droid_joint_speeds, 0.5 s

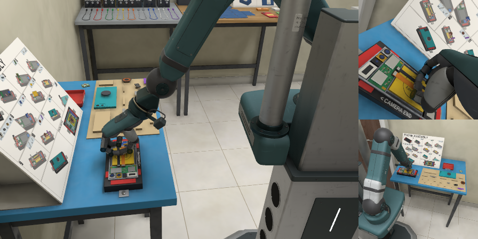R joints -95 35 117 -9 0, 1 538 22, 0 1 -100, -8 100 1, 0, tips 18 40 104, 20 51 105, 6 44 68. Torso joints 600. Base. Camera -651 408 542, 85 -4 -53, -3 -100 3

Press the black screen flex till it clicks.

[-0.01, -0.08, 0.00, 0.08, 0.01, 1.00, 0.001, 0.004, -0.003, 0.001, -0.005, -0.004, 0.000, 0.002, -0.008, 0.000, 0.000, 0.000, 0.000]
